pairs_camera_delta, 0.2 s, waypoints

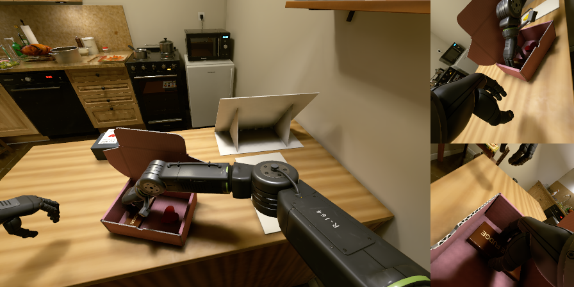R -252 221 572, 0 78 63, -98 -11 13, 45, tips 13 9 105, 17 67 105, 4 67 106, -10 67 102, -23 62 92. L -425 203 430, 0 78 63, -52 54 -66, 30, tips 12 -18 104, 18 -61 106, 3 -61 105, -10 -61 103, -23 -63 91. Base. Head -4 39. Camera 1395, 0 -78 -63

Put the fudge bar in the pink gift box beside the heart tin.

R: position x=+0 y=+0 z=+0 grip=-13 thumb thumb_x=+0 thumb_y=-1 thumb_z=+0 index index_x=+0 index_y=+1 index_z=+0 middle middle_x=+0 middle_y=+1 middle_z=+0 ring ring_x=+0 ring_y=+1 ring_z=+0 little little_x=+0 little_y=+1 little_z=+0 | L: position x=+0 y=+0 z=+0 grip=+1 thumb thumb_x=+0 thumb_y=+0 thumb_z=+0 index index_x=+0 index_y=+0 index_z=+0 middle middle_x=+0 middle_y=+0 middle_z=+0 ring ring_x=+0 ring_y=+0 ring_z=+0 little little_x=+0 little_y=+0 little_z=+0 | base forward=+0 left=+0 turn_left=+0.0
